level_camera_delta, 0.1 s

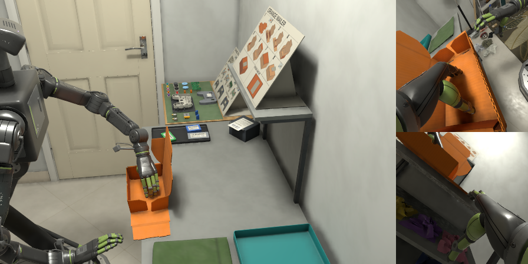R -342 1174 1052, 77 60 20, 57 -80 20, 96, tips 15 -35 107, 21 129 108, 4 130 109, -12 130 105, -31 125 84. L -239 1076 1324, 2 100 -2, -34 3 94, 96, tips 15 10 124, 21 -99 126, 5 -103 124, -13 -105 122, -28 -103 103. Base. Camera 1850, -1 52 86, 100 1 0

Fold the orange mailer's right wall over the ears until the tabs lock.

R501500500500500500499t500500500i500500500m500500500r500500500l500500500 L496515503502500502499t500497501i500496499m499500501r500500500l500501500
